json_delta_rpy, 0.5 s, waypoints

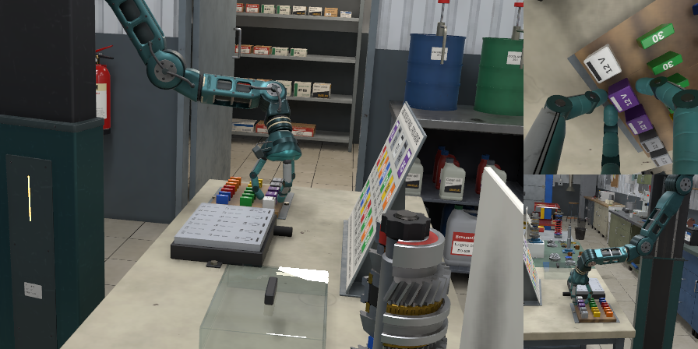R 194 -440 40, 0 0 -100, 75 66 -1, 31, tips 0 -14 153, 37 21 153, -12 7 152. Base. Camera -1278 -896 480, 92 31 -25, 33 -94 5

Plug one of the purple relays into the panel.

{"arm": {"position": {"x": 0.8, "y": -0.5, "z": 0.6}, "grip": 0.11, "thumb": {"thumb_x": 0.0, "thumb_y": 7.7, "thumb_z": 0.1}, "index": {"index_x": -7.3, "index_y": -4.3, "index_z": 0.1}, "middle": {"middle_x": 6.5, "middle_y": -3.9, "middle_z": 0.2}}}
